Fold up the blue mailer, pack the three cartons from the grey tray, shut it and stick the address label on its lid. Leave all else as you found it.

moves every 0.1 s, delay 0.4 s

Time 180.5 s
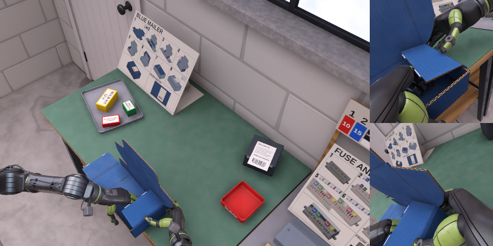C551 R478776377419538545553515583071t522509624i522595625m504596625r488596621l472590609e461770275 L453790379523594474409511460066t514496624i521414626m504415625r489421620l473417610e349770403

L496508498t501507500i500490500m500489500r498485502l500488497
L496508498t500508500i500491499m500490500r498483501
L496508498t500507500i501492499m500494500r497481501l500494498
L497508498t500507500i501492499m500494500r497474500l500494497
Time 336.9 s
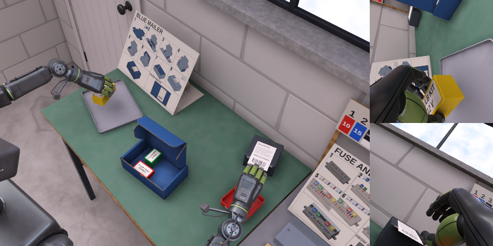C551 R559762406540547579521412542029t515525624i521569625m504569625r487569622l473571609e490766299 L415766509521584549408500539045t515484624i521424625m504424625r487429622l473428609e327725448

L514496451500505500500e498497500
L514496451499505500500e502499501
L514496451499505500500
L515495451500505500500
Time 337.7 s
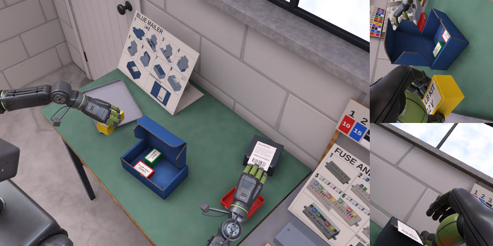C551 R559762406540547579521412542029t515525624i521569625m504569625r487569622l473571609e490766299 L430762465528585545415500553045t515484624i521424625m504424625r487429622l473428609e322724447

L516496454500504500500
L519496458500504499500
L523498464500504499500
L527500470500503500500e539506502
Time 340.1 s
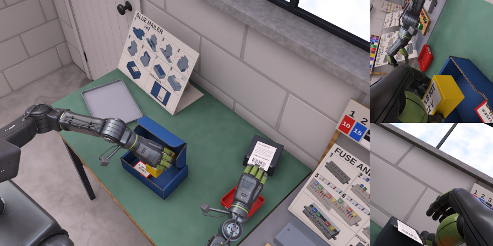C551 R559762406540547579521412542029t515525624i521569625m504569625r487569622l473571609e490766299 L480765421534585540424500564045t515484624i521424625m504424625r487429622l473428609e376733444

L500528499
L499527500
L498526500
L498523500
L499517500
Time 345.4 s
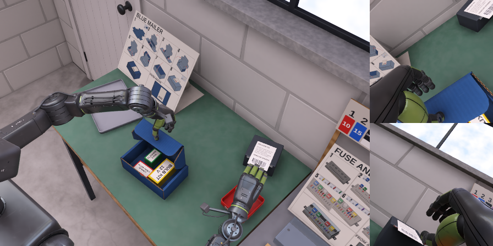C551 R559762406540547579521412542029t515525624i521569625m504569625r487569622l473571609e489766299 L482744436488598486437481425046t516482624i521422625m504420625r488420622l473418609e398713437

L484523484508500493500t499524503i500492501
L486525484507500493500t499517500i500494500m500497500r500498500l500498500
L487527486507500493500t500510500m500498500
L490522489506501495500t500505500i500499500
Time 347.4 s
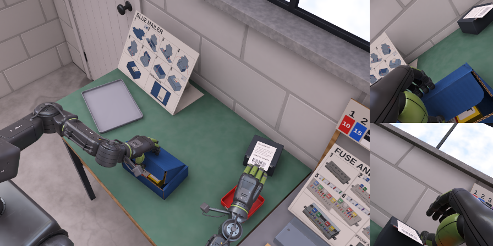C551 R559762406540547579521412542029t515525624i521569625m504569625r487569622l473571609e490766299 L471763423513598516437521425051t515487624i521422625m504422625r487425622l473424609e386729441

L495508496490500509500t501501500i500496500m501497500r500495500l500496500
L496505499488500511500t500502500i500496500l500497500
L496503500488500510500t500504500i500496500m500498500r500493500l500493500
L497504500488500509500t500502500i500498500m500498500r500495500l500496500
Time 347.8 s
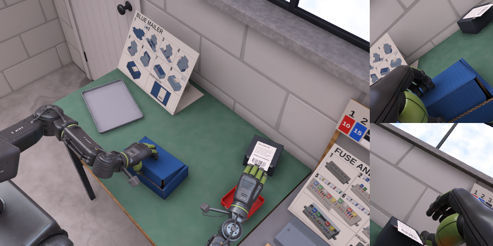C551 R559762406540547579521412542029t515525624i521569625m504569625r487569622l473571609e490766299 L469769420517596521438527426056t515489624i521419625m503418625r487422622l473422609e385732441

L498507500490500508500
L498505500494500505500m500500501l500498500
Lm500501501
Lm500502501
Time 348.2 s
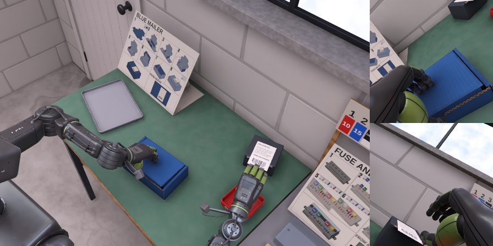C551 R559762406540547579521412542029t515525624i521569625m504569625r487569622l473571609e490766299 L468771418503600504436505423062t515491624i521415625m504413625r487416622l473416609e386732440

Ll500499500
R500501502t500505500i500496500m500495500r500494500l500495500 L498500500
R506515513497500501500 L498490500m500503501
R513529524494500503500t500505500i500495500m500495500l500495500 L498479502499502500500t500494500i500506500m500506500r500505500l500505500
R516528530494500503500i500499500m500499500l500497500 L499477510499512498500m500505500
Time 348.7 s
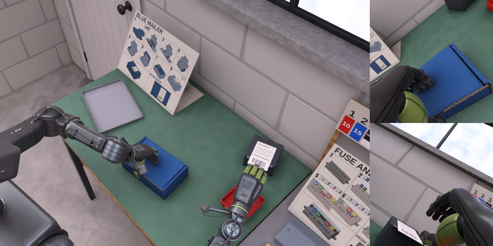C551 R559762405540547579521412542029t515525624i521569625m504569625r487569622l473571609e490766299 L468772418497600497436496423064t515492624i521415625m504412625r487414622l473413609e386732440

R516519530496500502500t501510498i500495499m500497499 L499484519499522496500m500505500r500505500e475488516
R512508526t500504499i500498499m500498499 L499488523499527495500t500496500i500505500m500505500r500505500l499504500
R508501520t501510497i500494499m500496499r500495500l500495500 L499489523499528495500t500496500i500505500m500505500r500505500l499504500
R504498510t500500501i500498501m500496501r500494500 L501491522498528496500t500496500i500505500m500505500r500505500l500504500
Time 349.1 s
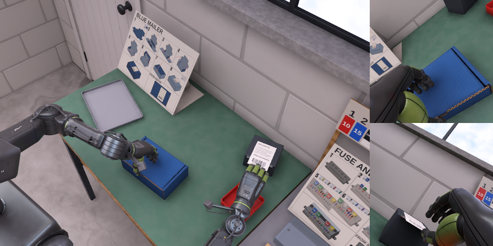C551 R562769411539551577523414545020t515530624i521565625m504564625r487563622l472567609e491765306 L467768418497600496435495424061t515491624i521416625m504415626r487415622l473413609e386730441

Rl500495500 L504493522498528497500t500496500i500505500m500505500r500505500l500504500
Rt499498502i500497501m500496501r500494500l500495500 L507495522497528498500t500496500i500505500m500505500r500505500l500505500
Rt500502501i500495500m500494500r500494500l500495500 L509498522497528499500t500496500i500505500m500505500r500505500
Rt500504500i500494499m500494499r500494500l500495500 L511500521497528499500t500496500i500504500m500505500r500505500l500504500
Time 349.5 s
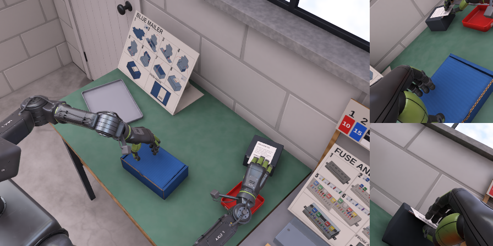C551 R568775423538554575525416548008t516538623i521560624m504561625r487561622l472563609e493762322 L468763429501600494410498457046t515484624i521424625m504422625r487423622l472420609e374727447

R499497500t500505500i500494500m500494500l501496500 L510500519497526498500t500496500i500504500m500505500r500505500l500505500
R500489503t500503499i500497500m500498499l501495500 L505499511498517498500t499496500i500504500m500505500r500506500l500505500
R501480505t501513496i500495498m501496498r501497499 Lt499496500i500504500m500505500r500506500l500505500
R502474507t502521491i499491495m501495496r501496498 L499500500t500496500i500504500m500505500r500506500l500505500
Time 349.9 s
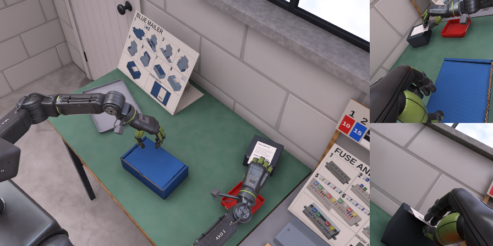C551 R568775423538554575525416548005t515536625i521556626m504556626r487554622l472557609e493761323 L471762438499599489400499497036t516480624i521430625m504428625r487428622l472425609e371725448

R502473506t503524489i499489494m501494496r501496498 Lt500495500i500505500m500505500r500506500l500505500
R500472503t503521490 Lt500495500i500505500m500505500r500506500l500505500
R498470499i499487495m500492497 Lt500495500i500505500m500505500r500506500l500506500
R495468493 Lt500495500i500505500m500505500r500506500l500506500
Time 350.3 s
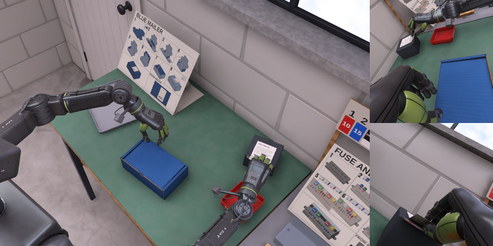C551 R569770424538554575525416548000t515541624i521553625m504553625r487551622l473551609e495759322 L474762442498599486402501517026t515475624i521434625m504435625r487435622l472431609e376726446

R494469490t502519491i499487494 Lt500495500i500505500m500505500r500506500l500506500
R495480493 Lt500495500i500505500m500505500r500506500l500506500
Lt500495500i500505500m500506500l500506500
Lt500495500i500505500m500505500
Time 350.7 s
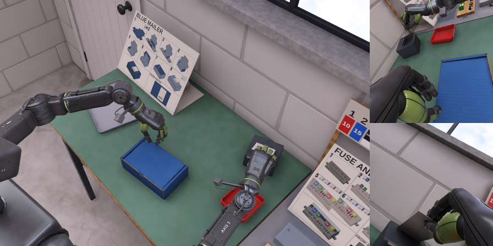C551 R570758425538554575525416548000t515543623i520553625m504553625r488547620l473551609e500754319 L474762442498599486401501517014t515469624i521440625m504441626r487443622l472438609e376726446

R498499500 Lt500495500i500504500
Lt500495500
Lt500499499
Lt501492497i500505498m500502499
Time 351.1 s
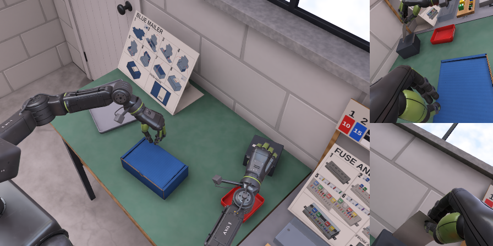C551 R569752423538554575525416548000t515543623i520553625m504552625r488547620l473551609e504748312 L474762442498599486401500517004t515464624i521445626m504446626r487449622l472444609e376726446

Lt502484494i499510496m500505498
R498497499 L497498500500500501500t503476489i499514494m500507496
Lt502484494i499510496m500504498
Lt501494498i499505498m500501499
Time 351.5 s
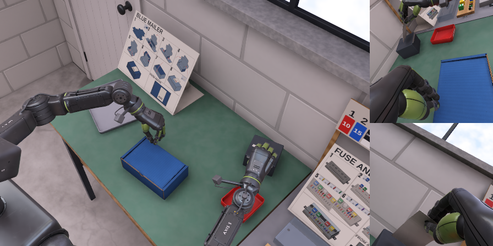C551 R568752423538554575525416548000t515543623i520553625m504552625r488547620l473551609e504749312 L474762442498599486401500517000t515460625i521448626m504449626r487449622l472447609e376726446

Lt500501500i497502499m500499500
Li499502499
R487499500500501499500 L498499500
R466499499501503499500 L496500502
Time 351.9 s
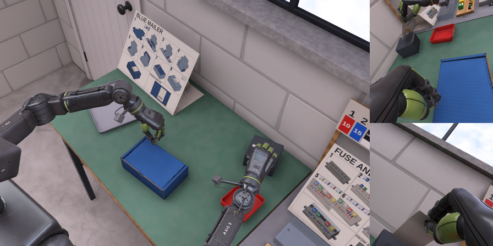C551 R568752423538554575525416548000t515543623i520553625m504552625r488547620l473551609e505748311 L473762442497599486401499517000t515456623i523449626m504452625r487449622l472447609e376725446

R451500498501504499500 L495500502
R446499498501505499500
R446499498502505499500e493508486
R447500498502504499500e492510491
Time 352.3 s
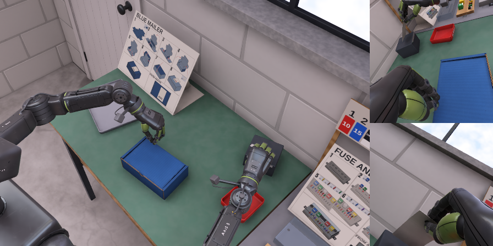C551 R565752423539554575525416548000t515543623i520553625m504552625r488547620l473551609e504749310 L473762442497599486401499517000t515458623i522449626m504450625r487449622l472447609e376725446

R448500498502504499500t502519492m501492496 L499499500
R447501499501504499500
R447500499501504499500
R447499498501504499500e486517506
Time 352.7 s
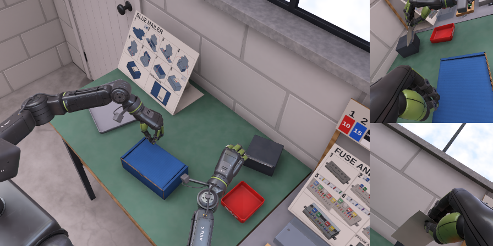C551 R543752421545551573527414544000t515543623i520553625m504552625r488547620l473551609e502752301 L472762443497599486401500517000t515458623i522449625m504450625r487449622l472447609e376726447

R448499498501503499500e485517508
R448500498501503499500e482519511
R448500498501503500500
R448499498501502500500
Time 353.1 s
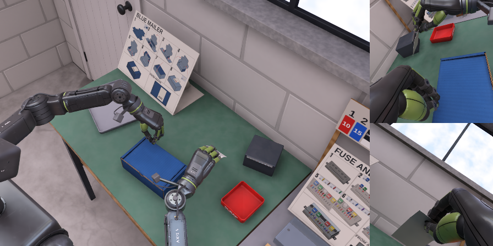C551 R521752420550549571528413540000t515543623i520553625m504552625r488547620l473551609e496759300 L472762443497599486401499517000t515458623i522449625m504450625r487449622l472447609e376726447

R448499498501502499500
R448500498e473519515
R451502497500501500500e473516514
R456506496500502500500e473515510
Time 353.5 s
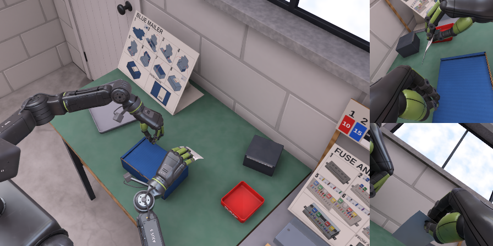C551 R501752419554548569530412538000t515543623i520553625m504552625r488547620l473551609e488767304 L472762443497599486401499517000t515458623i522449625m504450625r487449622l472447609e376726447

R466512495
R479521493 Li499503499
R488526492
R492527491
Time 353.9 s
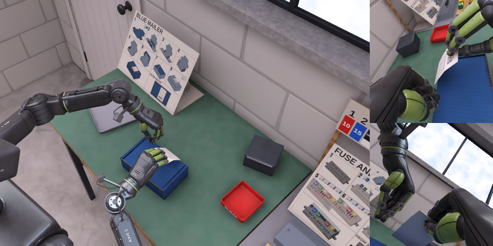C551 R478753418556547568530412537000t515543623i520553625m504552625r488547620l473551609e476776310 L472762443497599486401500517000t515458623i522449625m504450625r487449622l472447609e376726447

R495520493
R498509497
R499501499
hold
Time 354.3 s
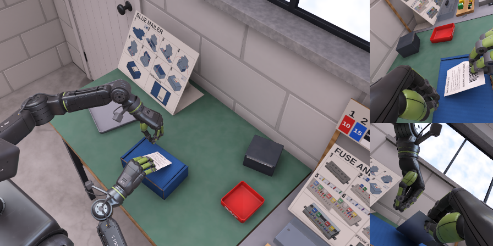C551 R469762415557547567530412536000t515543623i520553625m504552625r488547620l473551609e469780308 L472762443497599486401500517000t515458623i522449626m504450625r487449622l472447609e376726447

hold
Rt501518492m501492495
hold
R501500500 L500499499
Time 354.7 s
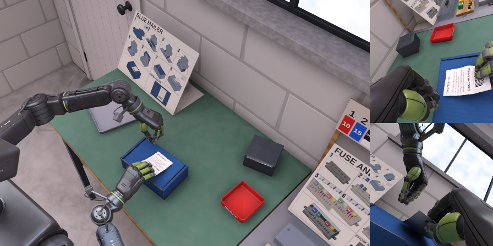C551 R468766414557547568530412536000t515543623i520553625m504552625r488547620l473551609e467780305 L472762443497599486401500517000t515458623i522449626m504450625r487449622l472447609e376726447

hold
L500499499
hold
hold
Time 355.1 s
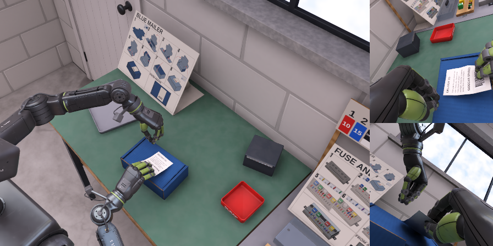C551 R468766414557547568530412536000t515543623i520553625m504552625r488547620l473551609e467780305 L472762443497599486401500517000t515458623i522449626m504450625r487449622l472447609e376726447

R503500501500497499500
R507502502500494500500 L501499497500501500500
R507505502500495500500 L511504488500506500500
R505507501501497500500 L520509478500512499500
R502508500e506497499 L524512474500514500500
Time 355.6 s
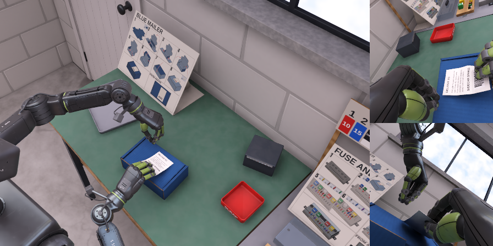C551 R468766414557547568530412536000t515543623i520553625m505552625r488547620l473551609e467780305 L472762443497599486401500517000t515458623i522449626m504450625r487449622l472447609e376726447

R500508500500499500500e504498499 L521512477501512500500
R499505500 L512513486501508500500
L503514494
L499514499
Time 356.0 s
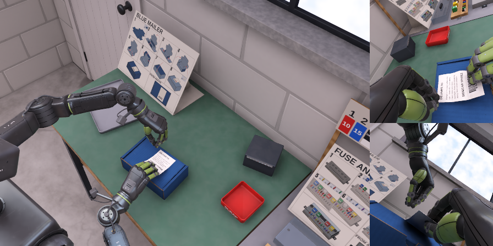C551 R471769415552547571528412538000t515543623i520553625m505552625r488547620l473551609e472778302 L477764438496599486403500526000t515458623i522449626m504450625r487450622l472447609e382727444

L498513500
L499508500
Rt501514494i500490496m500494497 L498504500r500499500
R500498500t500505498i500497499m500498499 L497493500
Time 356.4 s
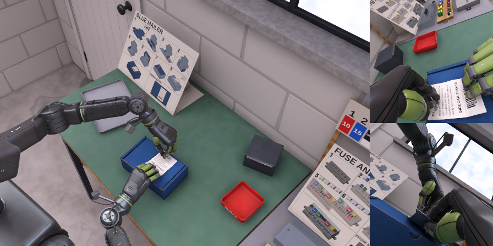C551 R471771415552547572527412538000t515543623i520553625m505552624r488548621l473551609e472778302 L483770432494599488407499538000t515458623i522449626m504450625r487450622l472447609e390728439

R500497501t500499500i500501500m500501500r500501500l500501500 L495482498
R500496501t500497500i500503500m500503500r500504500l500504500 L489482489e488493509
R500496500t500499500i500501500m500501500r500502500l500501500 L482493480
R500496500t500498500i500502500m500502500r500503500l500503500 L485505484
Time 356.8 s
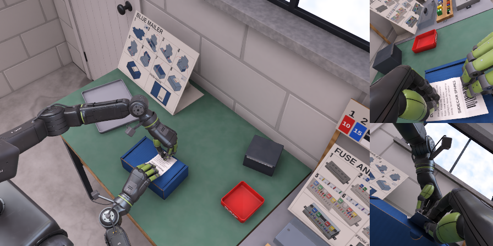C551 R471771415552547572527412538000t515542623i520553624m505552624r488548621l473551609e472778302 L483773432495599488407500538000t515459623i522449625m504452623r488451621l472447609e390730438

R500497501t500493500i500506500m500507500r500509500l500508500 L493511493
R500498501t500490501m500508501l500509500 L498514499499500500500
Rt500490501i501506501r500510501 L500513500
Rt500492501l500506500 L500508499
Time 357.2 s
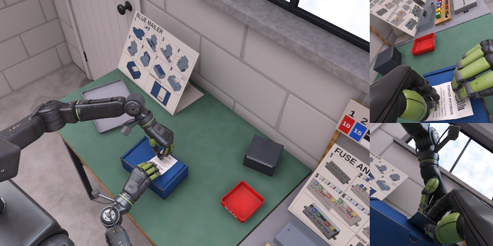C551 R471770416551547572528412538000t515540623i520555625m505554624r488551620l473553609e473778303 L479768428494599488407499538000t515459623i522449625m504451624r487449622l472447609e385728442

Rm500501500 Lt501489496i499507497m500501500
R498499498t501498500 Lt503479492i498512495m500503499
R497499496t501500500 Lt503476490i498514494m500504499
R496499495t501501500
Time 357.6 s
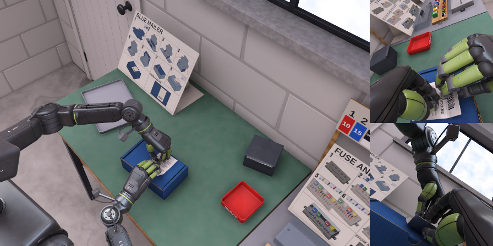C551 R472770416552547572527412538013t515533624i520560625m504560625r488558620l473561609e473778303 L478773426495599487407500537000t515459623i522449625m504451624r488449621l472447609e384731441

R494499495t500502500
R494499494t500502499
R493499494t500502499
R493499494t500503499 Lt504479490
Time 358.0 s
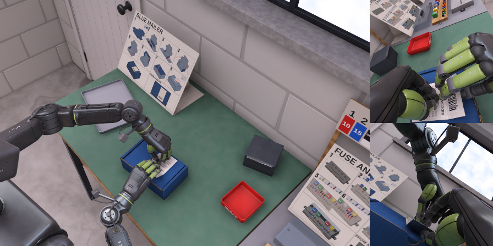C551 R472769416552547572527412538020t515527625i521562626m504562625r488563621l473565609e473778303 L478773426495599487407501538000t514456623i520449625m504453623r488451620l472447609e384732441

R493498494
R491498491t499503499 Lt503487494i501510496m501501500
R491499489 Lt502495498i501505498m500498501
R495500494t499500500 Lt501501500i501502500m500497502
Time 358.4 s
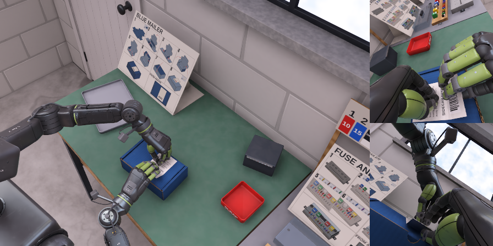C551 R471770414552547572527412538018t516529625i521562626m504562625r488563621l473565609e472778302 L478773425495599487407501538000t514456623i519449626m504453623r488451620l472447609e384732441

hold
R499499500 Lt500500499i500501500
Lt500495497i500504498m500498501
R499499499 Lt502485494i499509496m500501500
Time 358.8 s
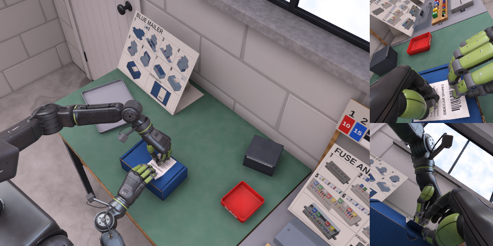C551 R467769411552547572527412538016t515531624i521562626m504562625r488563621l473565609e471778299 L478773426496599487407501538000t515456623i521449626m504453623r488451621l472447609e384732441

R496500495 Lt503477490i499513494m500503499
R494498490t500498500i500503500m500503500r500503500l500502500
R505489484 Li498513494
R521481478i500502500e522485479 L497503501
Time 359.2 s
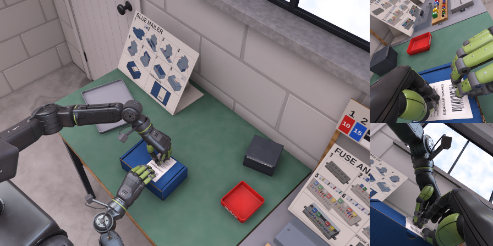C551 R467769411552547572527412538016t515531624i521562626m504562625r488563621l473565609e471778299 L478773426495599487407501538000t515459623i521449626m504453623r488451620l472447609e384732441

R530483473e529477472 L497492501t503482492m501503499
R533488471t501494500i500506500m500506500r500506500l500506500e528472467 L496481498
R532491470t501482500i500518500m500517500r500516500l500518500e526468464 L487481484t502490495i496508496m501501499
R532491469t500471500i500529500m500528500r500525501l499527498e525464465 L476492472500501500500t500499499i497504498m500499500
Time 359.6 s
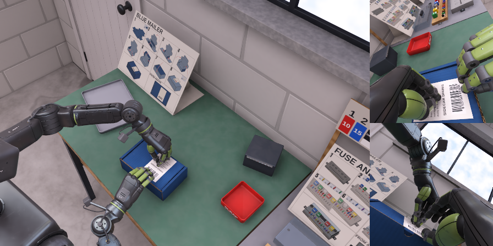C551 R467768407552547572527412538020t514530624i521564626m504564625r488565621l473567609e471778295 L478773425496599488407501538000t515453622i524450625m504453623r488451620l472447609e384732441

R532492469t500474500i500525499m500524500r500521501l499523497e524460466 L479504477t499504501i498502500m499498501
R530492472t500484500i500515499m500516500r500516500l500512497e521459471 L490511490
R519495483l501504498 L497515498t499503500
L499515500
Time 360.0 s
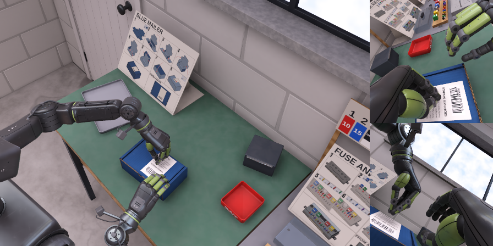C551 R481762395551547572527412538033t515523624i521571626m504571625r488571622l473574610e484766282 L476768423495599487407500537000t515452622i524449625m504452624r487449622l472447609e382730443

L499509500i500502499m500498501
hold
hold
hold
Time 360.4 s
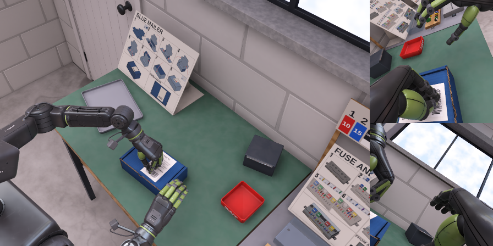C551 R493760384551547572527412538083t515498624i521596625m504596626r488595622l472596607e492750270 L471772417495599488408500538000t515456622i522448626m503452624r487449622l472447609e378733444

hold
R499498500 L497504500
L497496500t500501500i501496501m499495502r500497501l500499500
L496481501t500507501i501491502m499490503r500494501l499494500
L493470504t500513501i501485502m499486502r500488500l499490500
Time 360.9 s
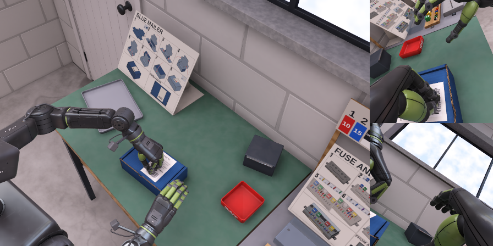C551 R494760384551547572527412538083t515498624i521596625m504596626r488596622l473594607e492750270 L472773417495599488408500538000t514458622i522451625m504453623r488450621l472447609e378734443

L487469510t500514501i501483502m500486500r500489500l500491500
L480474515i500486500r500491500l501492500
L476476519t500516500i499481498m501485499r500487500l500485500
L480483516t501525500i499474498m501479500r500475500l498474500e483489508
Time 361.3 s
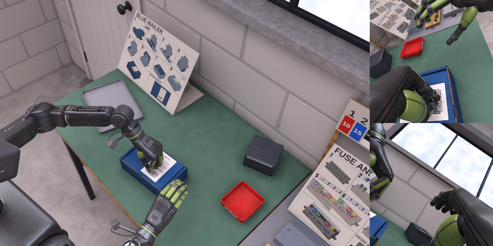C551 R494760384551547572527412538083t515498624i521596625m504596626r488596622l473594607e492750270 L471770417495599487408500538000t514460623i522450625m503448625r488448622l472445609e378732444

L490492508t501528500i499471499m501475501r500474501l499474498e492493504
Lt501520500m500479500
Lr500487499l502491496
L499499499m500494499r500493499
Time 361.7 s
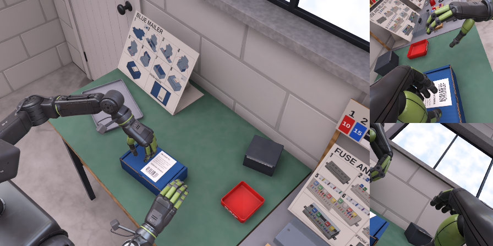C551 R494759384552547572527412538083t515498624i521596625m504596626r488596622l473594607e492750270 L464759423495599487408500538028t514475624i523432627m503433625r488434622l472433610e371727448

Lt500500501i499500500
hold
hold
hold
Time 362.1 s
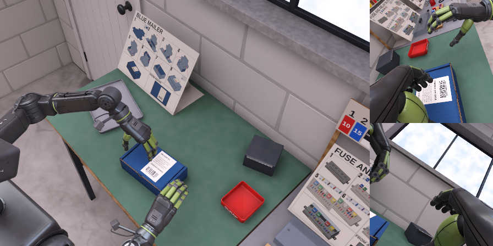C551 R494759384552547572527412538083t515498624i521596625m504596626r488596622l473594607e492750270 L462757425495599487408500538083t515502624i522404626m504405626r488406622l473408608e369726449

hold
hold
hold
hold
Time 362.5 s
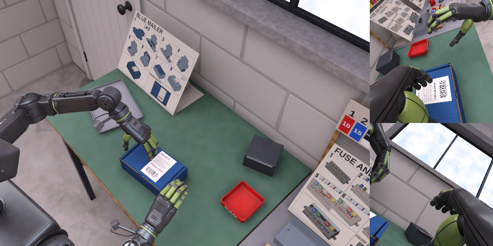C551 R494759384552547572527412538083t515498624i521596625m504596626r488596622l473594607e492750270 L462757425495599487408500538083t515502625i521404626m504404625r488404622l473407608e369726449

hold
hold
hold
hold
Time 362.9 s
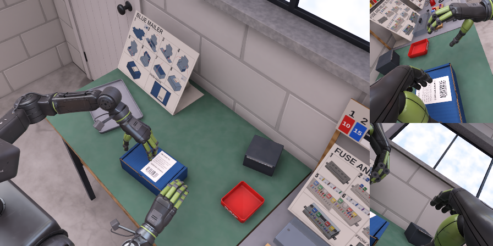C551 R494759384552547572527412538083t515498624i521596625m504596626r488596622l473594607e492750270 L462757425495599487408500538083t515502625i521404626m504404625r488404622l473407608e369726449

hold
